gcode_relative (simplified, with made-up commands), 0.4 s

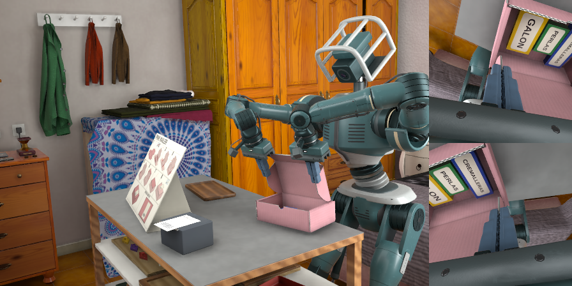R 417 -90 155, -41 0 -91, 3 -100 -1, 2. L 394 109 165, -31 -2 -95, 15 -99 -3, 2. Base. Camera 1399 977 503, -58 -80 -16, -81 59 -5

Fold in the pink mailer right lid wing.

T1 G91 G1 X21.0 Y2.0 Z-29.2 A0.7 B17.9 C1.6 S0.0
T2 G91 G1 X31.6 Y-7.8 Z-33.5 A-5.4 B21.5 C-10.4 S0.0
